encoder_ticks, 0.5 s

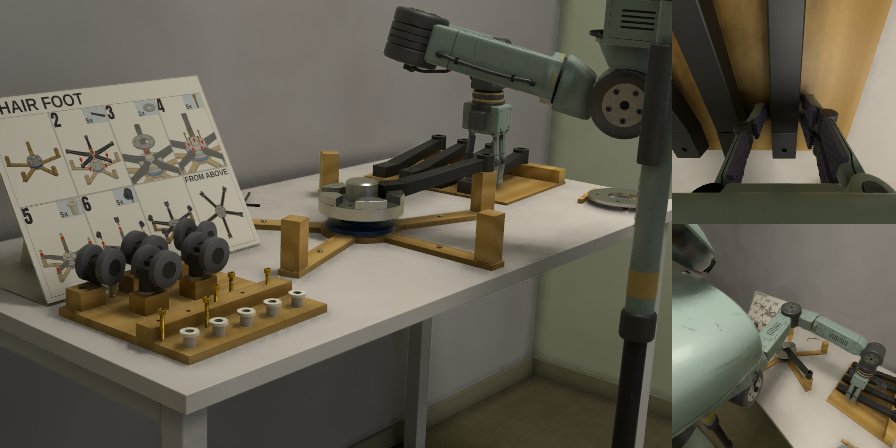R joints -25 103 96 110 80 80 2, 636 -234 32, 0 0 -100, -100 -7 0, 45. Torso joints 601. Base. Camera -555 1611 513, 63 -73 -26, -75 -66 3
1767,3218,3144,3297,2959,2956,2076,45,601,0,0,2048

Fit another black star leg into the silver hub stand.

1766,3216,3143,3295,2955,2956,2080,0,601,0,0,2048
